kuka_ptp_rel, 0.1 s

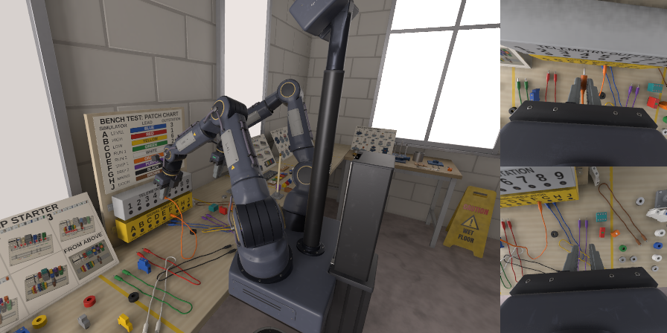R joints -8 24 -2 104 -31 42 25, 503 -203 262, 27 0 -96, 0 -100 0, 20. L joints -48 60 -46 82 20 35 6, 603 37 214, 38 0 -93, 0 -100 0, 11. Torso joints 583. Base. Camera -181 680 679, 47 -82 -32, -86 -51 4

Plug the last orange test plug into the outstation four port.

R: PTP_REL {A1 -0.04, A2 -0.09, A3 0.02, A4 -0.02, A5 0.03, A6 0.12, A7 -0.02}
L: PTP_REL {A1 0.74, A2 0.75, A3 0.51, A4 -0.30, A5 0.20, A6 -0.72, A7 -0.18}
L: GRIP(0.3)
